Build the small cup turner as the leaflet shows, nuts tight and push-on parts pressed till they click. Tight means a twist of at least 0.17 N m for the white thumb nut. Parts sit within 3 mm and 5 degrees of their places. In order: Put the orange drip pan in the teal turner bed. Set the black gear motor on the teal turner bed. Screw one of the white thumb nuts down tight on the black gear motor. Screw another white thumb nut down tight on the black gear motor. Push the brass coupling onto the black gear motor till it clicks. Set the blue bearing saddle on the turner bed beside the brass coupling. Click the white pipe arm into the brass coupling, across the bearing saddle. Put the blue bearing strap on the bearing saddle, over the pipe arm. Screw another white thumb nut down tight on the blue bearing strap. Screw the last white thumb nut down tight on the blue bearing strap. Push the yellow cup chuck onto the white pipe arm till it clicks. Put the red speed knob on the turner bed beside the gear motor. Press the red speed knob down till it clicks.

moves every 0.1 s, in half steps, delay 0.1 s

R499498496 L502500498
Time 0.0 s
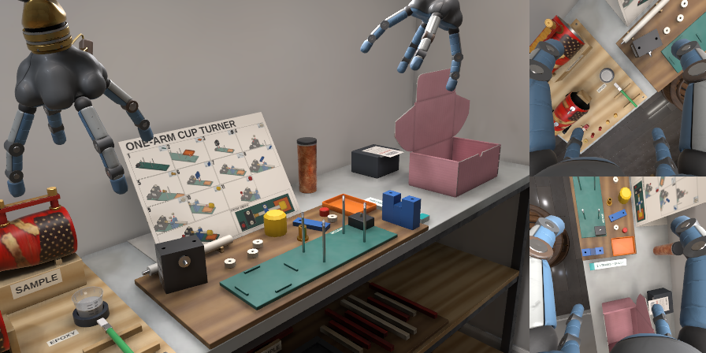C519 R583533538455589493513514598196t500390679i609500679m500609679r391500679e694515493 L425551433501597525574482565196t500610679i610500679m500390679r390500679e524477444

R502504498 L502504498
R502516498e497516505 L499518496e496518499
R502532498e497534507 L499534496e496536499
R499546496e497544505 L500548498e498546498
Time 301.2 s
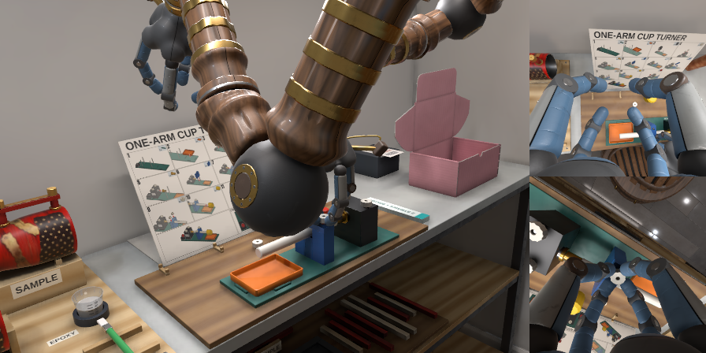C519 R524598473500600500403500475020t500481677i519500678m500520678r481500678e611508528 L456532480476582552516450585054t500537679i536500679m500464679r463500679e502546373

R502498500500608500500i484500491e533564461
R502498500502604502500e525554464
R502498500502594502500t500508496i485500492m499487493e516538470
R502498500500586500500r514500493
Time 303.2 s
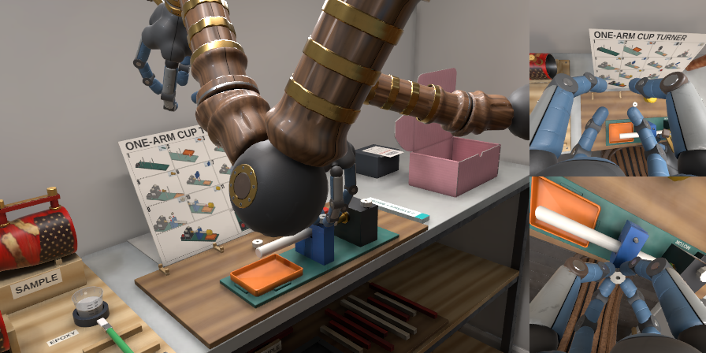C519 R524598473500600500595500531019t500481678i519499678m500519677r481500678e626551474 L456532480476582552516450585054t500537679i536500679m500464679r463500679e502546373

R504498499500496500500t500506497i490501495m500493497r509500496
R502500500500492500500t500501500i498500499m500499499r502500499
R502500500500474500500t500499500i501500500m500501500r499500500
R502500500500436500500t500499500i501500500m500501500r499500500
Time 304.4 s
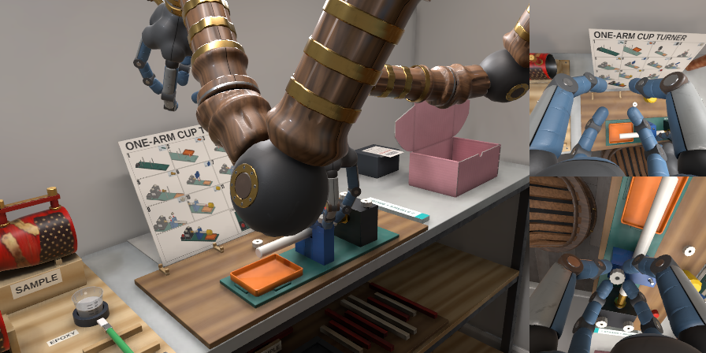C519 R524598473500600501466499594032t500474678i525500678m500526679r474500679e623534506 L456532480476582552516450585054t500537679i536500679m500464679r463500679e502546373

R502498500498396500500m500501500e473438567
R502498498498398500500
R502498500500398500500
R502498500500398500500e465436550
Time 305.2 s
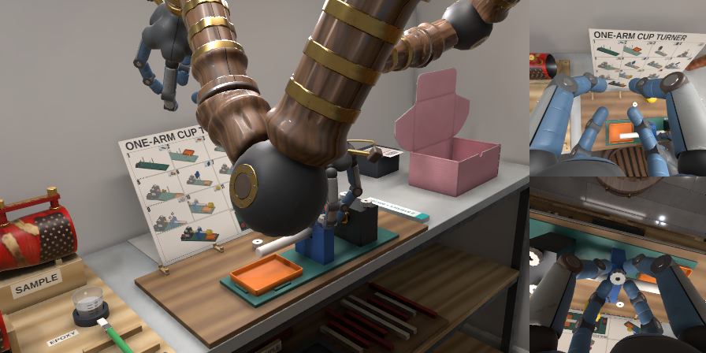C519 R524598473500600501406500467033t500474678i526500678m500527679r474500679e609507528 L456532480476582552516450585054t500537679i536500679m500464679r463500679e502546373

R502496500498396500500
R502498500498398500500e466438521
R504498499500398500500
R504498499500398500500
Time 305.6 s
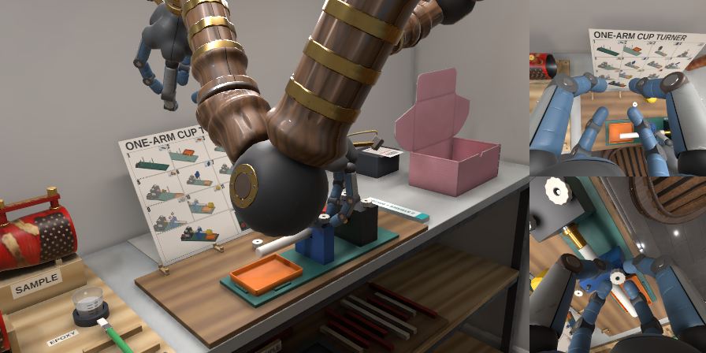C519 R524598473500600500457500410033t500474678i526500678m500527679r474500679e602493533 L456532480476582552516450585054t500537679i536500679m500464679r463500679e502545373

R502498500500398500500
R502498500500396500500e458442507
R502498500500396500500
R502498500500398500500
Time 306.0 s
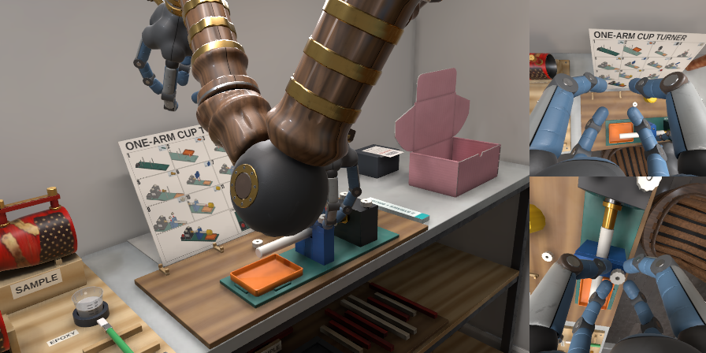C519 R524598473500600500533500406033t500474678i526500678m500527679r474500679e593481535 L456532480476582552516450585054t500537679i536500679m500464679r463500679e502546373

R502498500500398500500
R502498500500398500500e464452495
R504498499500398500500
R504498499500398500500
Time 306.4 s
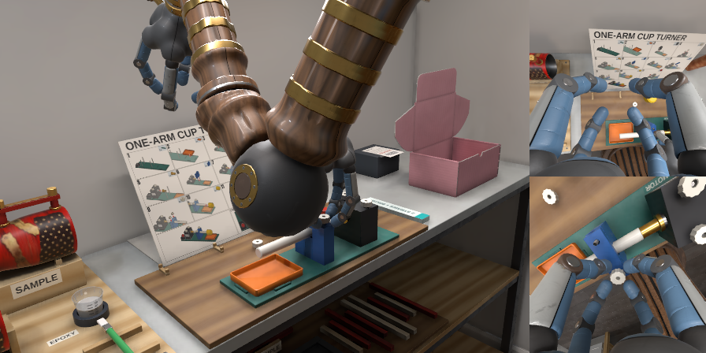C519 R524598473500600500585500447033t500474678i526500678m500527679r474500679e588473535 L456532480476582552516450585054t500537679i536500679m500464679r463500679e502546373

R502498500500412500500e469462490
R502498502500452500500
hold
hold
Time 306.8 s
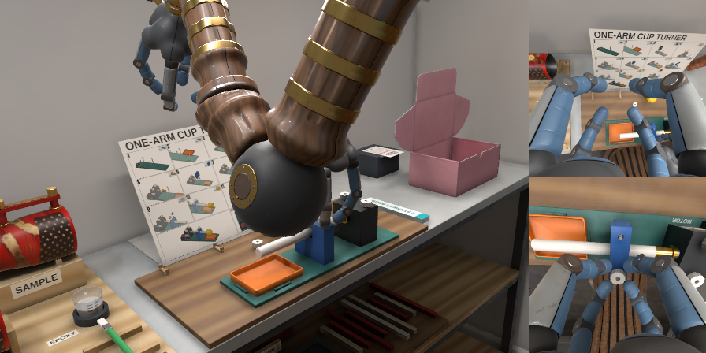C519 R524598473500600500600500496033t500474678i526500678m500527679r474500679e582465533 L456532480476582552516450585054t500537679i536500679m500464679r463500679e502546373

R502498500500506500500i500500501m500499500r501500500
R502498500500512500500t500504500i496500500m500495500r505500500
R502498500500516500500
R502500500500524500500t500504500i495500500m500495500r505500500
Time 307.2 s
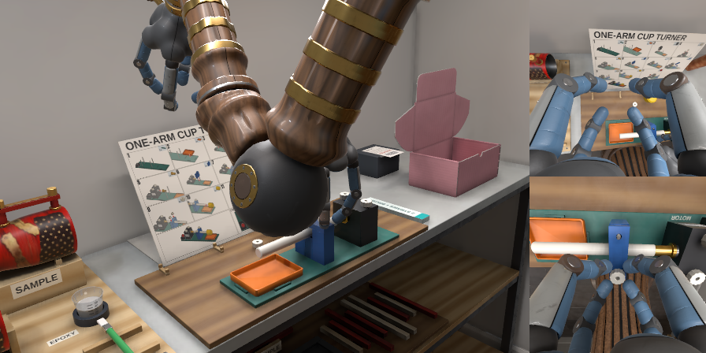C519 R524598473500600500599500490029t500476678i524500679m500524679r476500679e582466533 L456532480476582552516450585054t500537679i536500679m500464679r463500679e502546373

R504500499500554500500t500501500i497500499m500497499r503500499
R504498499500584500500t500505497i491500495m500491495r510500495e526536507
R504498499500598500500t500510495i484500491m500483491r517500491
R502500500500602502500t500513493i480501489m500480489r520500488
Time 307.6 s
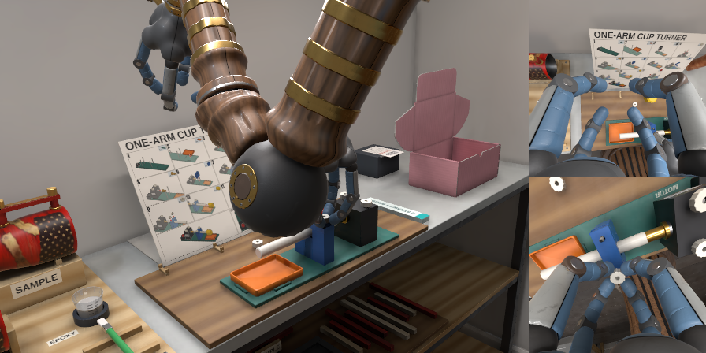C519 R524598473500600500578499438020t500480677i519499677m501519677r480501678e588474535 L456532480476582552516450585054t500537679i536500679m500464679r463500679e502546373

R502498500500604502500m499482490e533546503
R502498500500604500500r519498489
R502498500500604500500
R502498500500606500500
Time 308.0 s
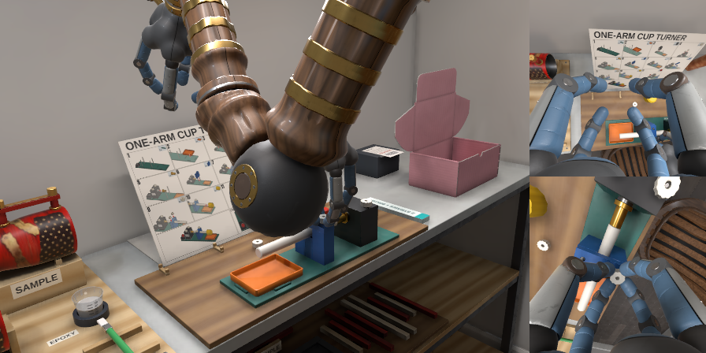C519 R524598473500600500511500401019t500481677i519499677m501519677r481501678e596485535 L456532480476582552516450585054t500537679i536500679m500464679r463500679e502546373

R502498500500606500500e533554491
R502498500500604500500
R502498500502604500500
R504498499502604500500e535556481
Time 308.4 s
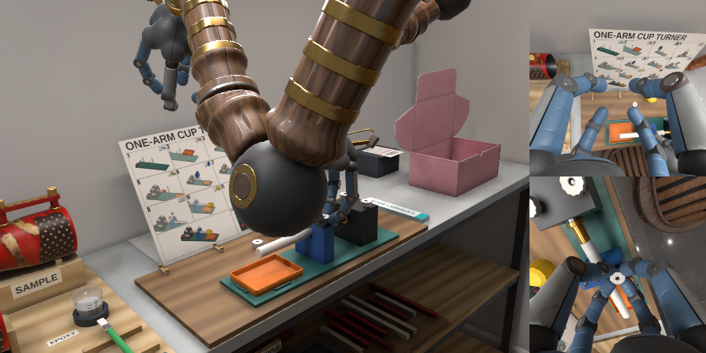C519 R524598473500600500437500423019t500481677i519499677m501519677r481501678e604498532 L456532480476582552516450585054t500537679i536500679m500464679r463500679e502546373

R504498499500604500500
R502498500500606500500
R502498500502608500500e534562468
R504498499502610502500i482503489m498482490r519497489
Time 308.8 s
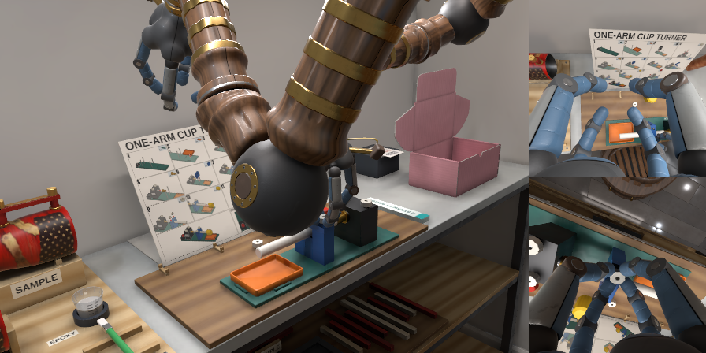C519 R524598473501600500400501492019t500481677i519499677m501519677r481501678e612511526 L456532480476582552516450585054t500537679i536500679m500464679r463500679e502546373

R504498499502610502500e532564459
R504498499500610500500
R502498500500610500500e528562447
R504496499500610500500
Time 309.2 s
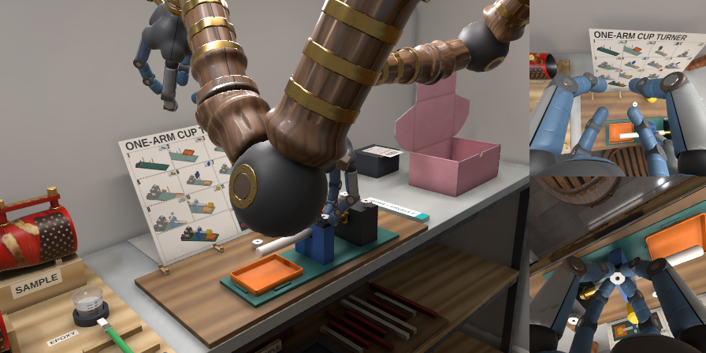C519 R524598473500600499421501561019t500481677i519500677m500519677r481500678e618522518 L456532480476582552516450585054t500537679i536500679m500464679r463500679e502546373

R504496499502608500500e523558436
R504498499502608500500
R504498497502610502500e518554427
R502496498502610502500
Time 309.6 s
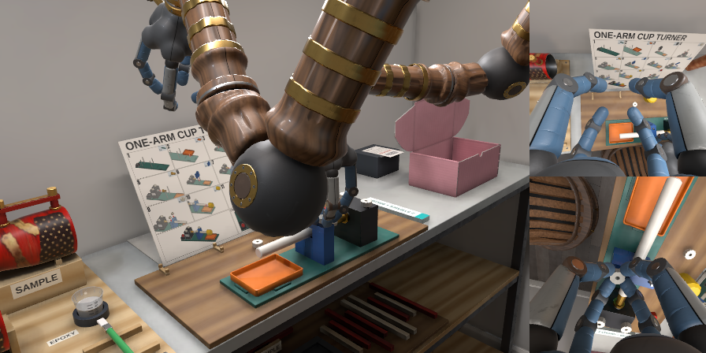C519 R524598473500600499502501600019t500480677i519500677m500518677r481500678e625539500 L456532480476582552516450585054t500537679i536500679m500464679r463500679e502546373

R502496498502608500500e508544421
R502496498500608500500e504538422
R502496498502608502500
R502496498502610502500e499530429
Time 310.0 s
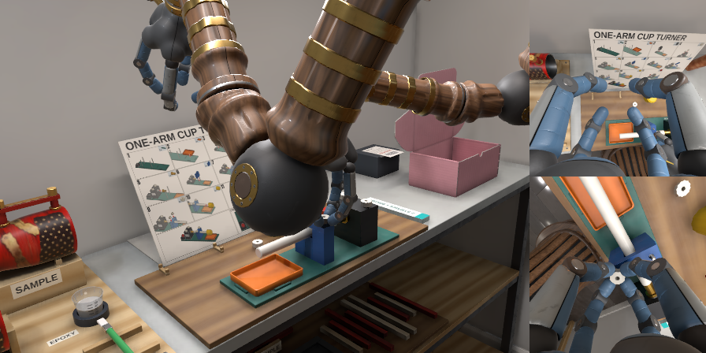C519 R524598473500600499575500566019t500480677i519500677m500518677r481500678e626548481 L456532480476582552516450585054t500537679i536500679m500464679r463500679e502546373

R502496498502592500500
R502496498502548500500
R502496498502514502500
Rt500510495i484501491m499484491r518499490
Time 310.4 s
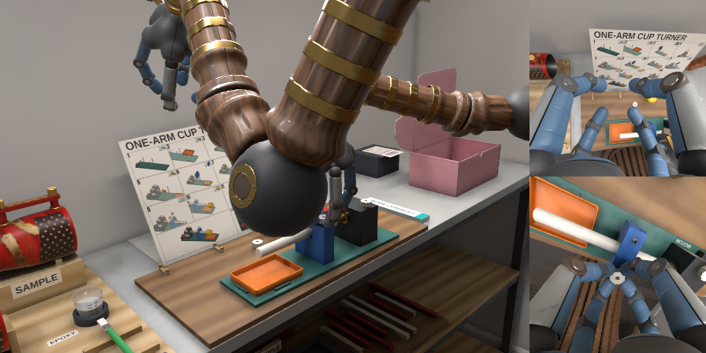C519 R524598473500600500596500528019t500480677i519500677m500519677r481500678e626551474 L456532480476582552516450585054t500537679i536500679m500464679r463500679e502546373

R502496500t500507496i487501493m499488493r514499492
R502496500500496500500t500505497i492501496m500493496r509499495
R502498500500492500500t500501499i498500499m500499499r502500499
R502498500500476500500t500499500i501500500m500501500r499500500
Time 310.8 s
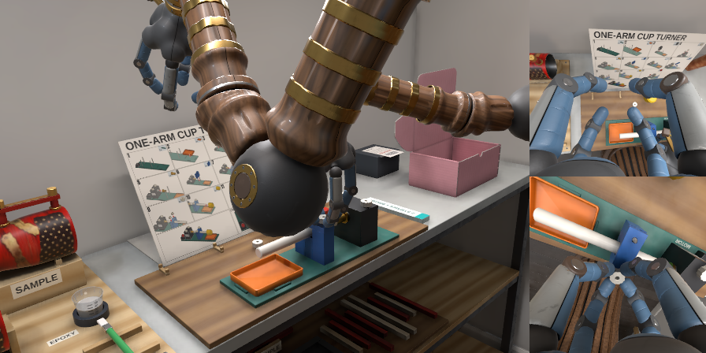C519 R524598473500600500595500530020t500480677i519500677m500519678r480500678e626551474 L456532480476582552516450585054t500537679i536500679m500464679r463500679e502546373

R502498500500438500500t500499500i501500500m500501500e499484545
R502498500500408500500t500498500i502500500m500501500r499500500e498474568
R502498502500398500500i502499499m500501499r498500499e498468578
R504498499498396500500t500498500m501501499
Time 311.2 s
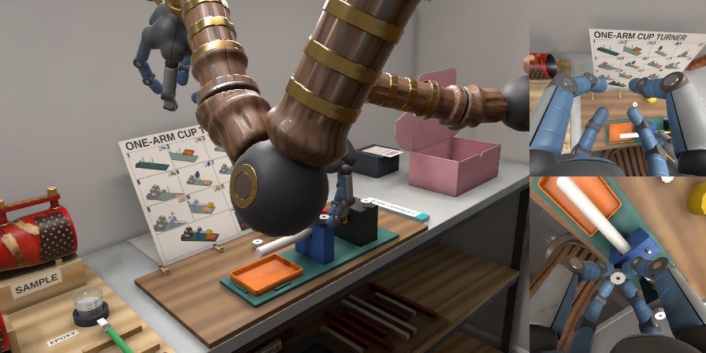C519 R524598473500600501561499579025t500477677i522500678m499522678r478500678e626546486 L456532480476582552516450585054t500537679i536500679m500464679r463500679e502546373

R504498499498396500500t500499500e490458582
R502498500498396500500m500502500r498500500
R502498502498396500500i501500501m500502501r498500501e482446579
R502498500498396498500t500498501i502500501m500503501r498500501
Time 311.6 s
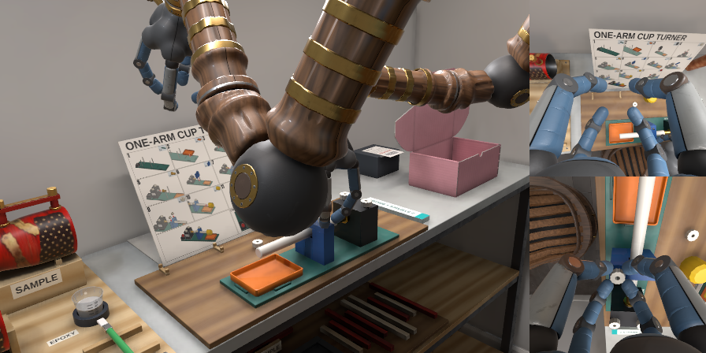C519 R524598473500600501486499599028t500476678i523500677m500523677r476500678e624536503 L456532480476582552516450585054t500537679i536500679m500464679r463500679e502546373

R502498500498396498500i503500501r498500501e474440571
R502498500498398500500t500498501m500502501
R502498500498398500500i502500501e472438561
R504498499500396500500
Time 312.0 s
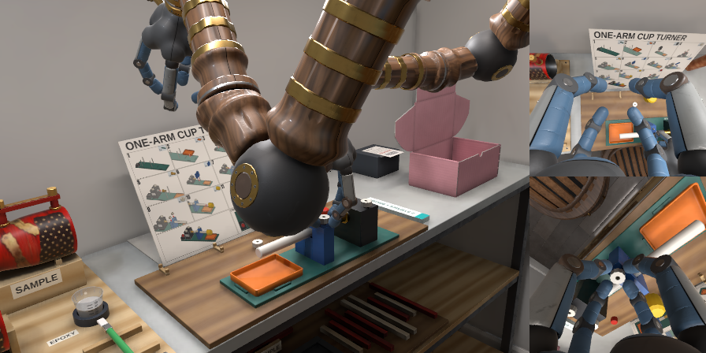C519 R524598473500600500420500561032t500474679i526500678m500526679r475500678e618524517 L456532480476582552516450585054t500537679i536500679m500464679r463500679e502546373

R502498500500396500500t500499500
R502498500498398500500e467436546
R502498500498396498500r499500500
R502496500500396500500
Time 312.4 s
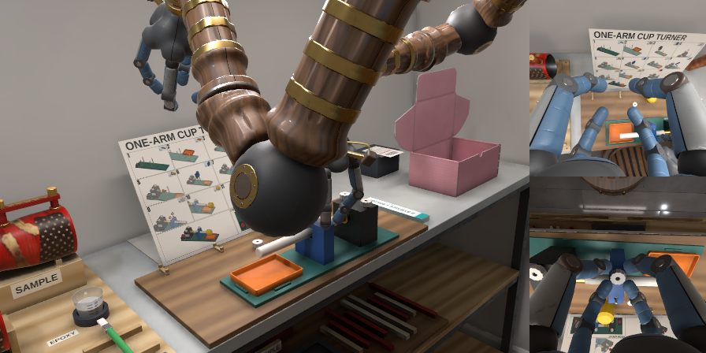C519 R524598473500600500401500486033t500474679i527500679m500526679r474500678e611510527 L456532480476582552516450585054t500537679i536500679m500464679r463500679e502546373

R502498500500398500500e463436528
R502498500500398500500
R502498500500396498500
R502498500498396498500e463442518
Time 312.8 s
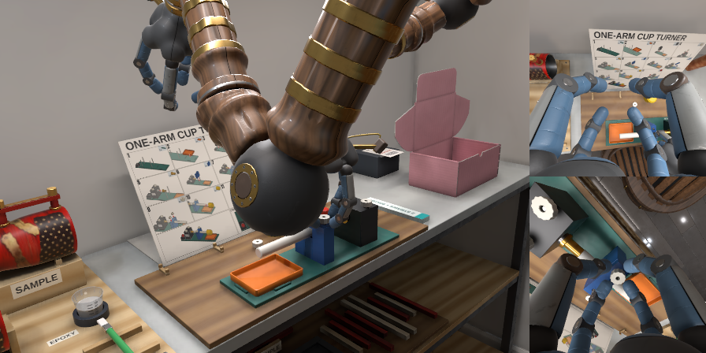C519 R524598473500600501440501420033t500474679i527500679m500526679r474500678e603496532 L456532480476582552516450585054t500537679i536500679m500464679r463500679e502546373

R502498500498396500500
R502498500500396500500
R502498500500396500500e462442506
R502498500500398500500
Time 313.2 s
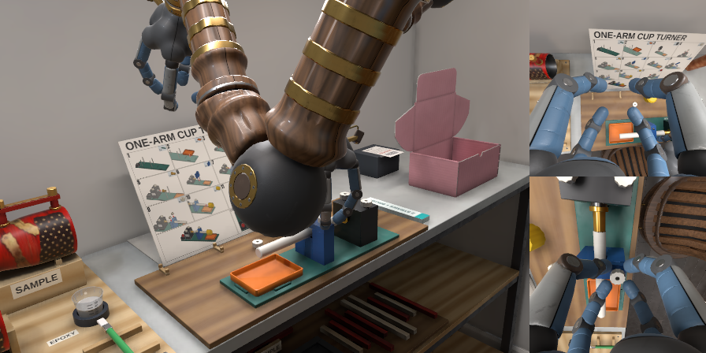C519 R524598473500600500504500400033t500473679i527500679m500526679r474500678e597487535 L456532480476582552516450585054t500537679i536500679m500464679r463500679e502546373

R502498500500398500500
R504498499500396500500e465450499
R502496502500396500500
R502498500500396500500
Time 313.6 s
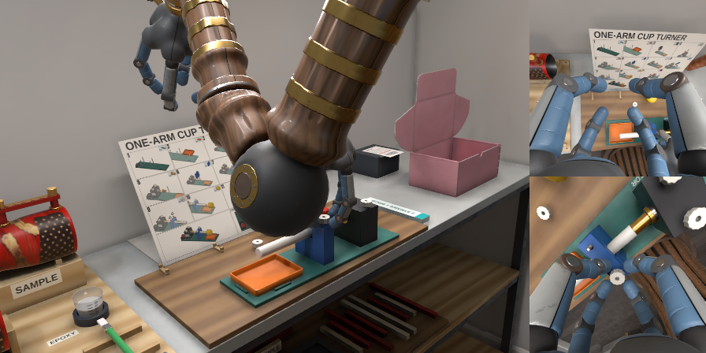C519 R524598473500600501580500440033t500473679i527500679m500526679r474500678e587473535 L456532480476582552516450585054t500537679i536500679m500464679r463500679e502546373

R502498500500396500500e465454491
R504498499498414500500
R502498500498454500500
hold
